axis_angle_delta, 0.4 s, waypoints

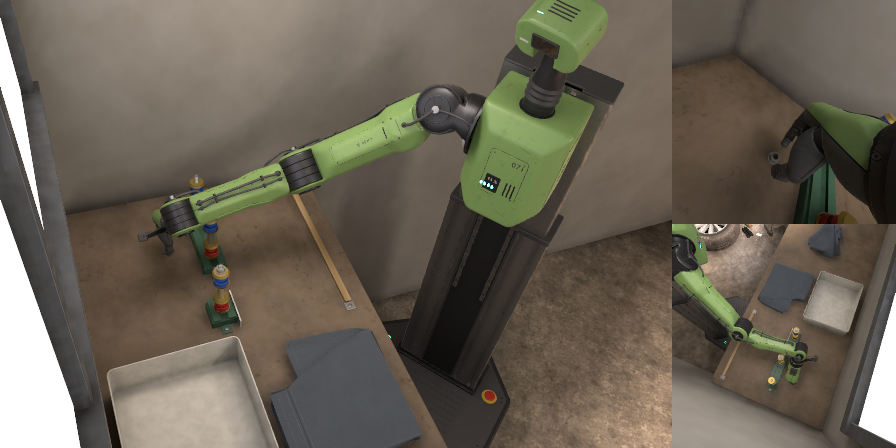R 413 -643 840, 0 1 -100, -54 -84 0, 19, tips 15 23 124, 15 70 125, 6 44 74, -10 40 66. Base. Camera 1178 158 2109, -62 -29 -73, -53 84 11

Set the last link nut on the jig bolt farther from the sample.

position: -0.4 -0.2 -0.6; rotation: -0.48 -0.30 -0.82 1.2; gripper: 1.9; thumb: 0.0 0.0 0.0; index: 0.0 0.0 0.0; middle: 0.0 0.0 0.0; ring: 0.0 0.0 0.0
base: 0.0 0.0 0.0
